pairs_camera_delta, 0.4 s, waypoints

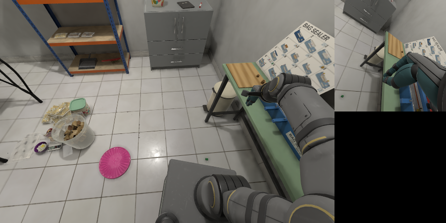R 338 -37 543, 0 57 82, 40 -75 53, 0, tips 12 32 104, 16 41 105, 5 37 57. Base. Head 10 55. Camera 1360, 0 -57 -82

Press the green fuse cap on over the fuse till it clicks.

position x=+0 y=+64 z=+91 thumb thumb_x=+1 thumb_y=+4 thumb_z=-1 index index_x=+0 index_y=+2 index_z=+0 middle middle_x=+0 middle_y=+0 middle_z=+1 | base forward=+0 left=+0 turn_left=+0.0
